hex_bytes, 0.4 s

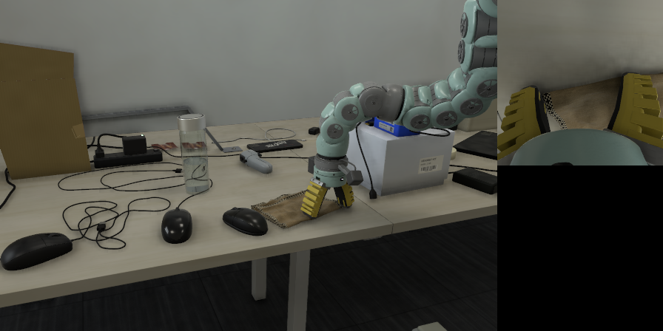R 176 425 884, 1 100 1, -84 1 -54, 71. Camera 437, 0 35 94, 100 0 0

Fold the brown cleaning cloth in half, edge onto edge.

7FB7AB77C800800800316
